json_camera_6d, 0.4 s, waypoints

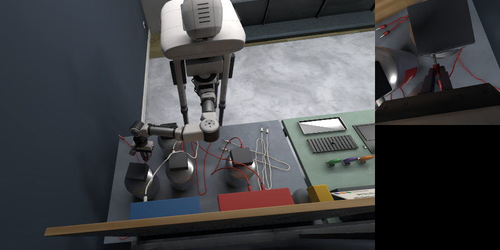R -243 193 1029, 4 77 63, -99 -6 13, 15. Base. Camera 1910, -9 -53 -84
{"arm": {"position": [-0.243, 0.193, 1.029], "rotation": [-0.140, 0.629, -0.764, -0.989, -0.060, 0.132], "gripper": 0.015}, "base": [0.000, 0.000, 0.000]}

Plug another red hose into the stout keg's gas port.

{"arm": {"position": [-0.244, 0.200, 1.024], "rotation": [-0.138, 0.625, -0.768, -0.990, -0.057, 0.132], "gripper": 0.000}, "base": [0.000, 0.000, 0.000]}
